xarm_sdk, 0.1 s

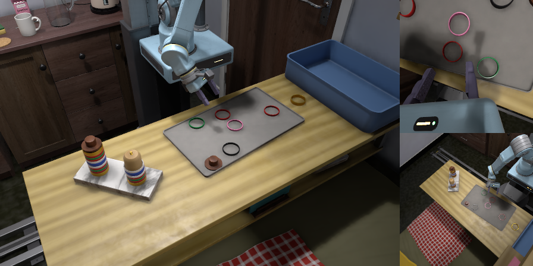R 467 -104 79, 53 28 -80, 48 -88 1, 63. Base. Camera 1245 -585 775, -64 37 -68, 51 86 -2
arm.set_servo_cartesian([466.6, -104.1, 78.6, 179.3, -36.7, 29.4])
arm.set_gripper_position(743)
base.move(0.0, 0.0, 0.0)

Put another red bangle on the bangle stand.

arm.set_servo_cartesian([472.2, -88.9, 63.1, 179.7, -36.5, 29.7])
base.move(0.0, -0.2, 0.0)
